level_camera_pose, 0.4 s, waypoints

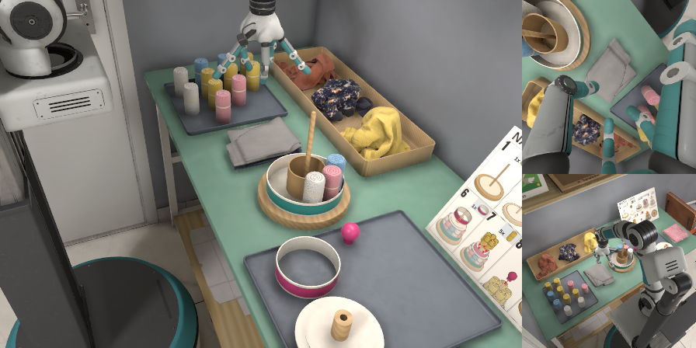R 16 536 1029, 0 100 -1, -18 1 98, 60, tips 0 -38 146, 113 -36 129, 22 31 147, -23 30 147, -110 -35 132. Base. Camera 1574, 2 65 76, 100 -3 0
R504634507500600499482501598060t500500500i500500500m500500500r500500500l500500500 B500500500

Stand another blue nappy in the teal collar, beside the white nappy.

R486638541500600500500500600060t500501500i499500500l496499496
